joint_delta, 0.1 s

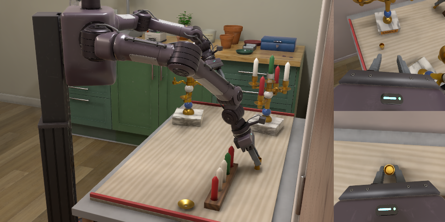R joints 87 30 -126 71 -40 -18 -26, 654 -267 48, 47 -18 -87, -36 -93 0, 28. L joints 89 50 -104 59 -45 34 -126, 673 320 192, 35 -52 -78, -83 -56 0, 44. Torso joints 755. Base. Camera 101 -1523 729, 15 93 -34, 99 -16 1

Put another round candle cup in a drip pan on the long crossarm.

R503502501504497499501492 B500500500
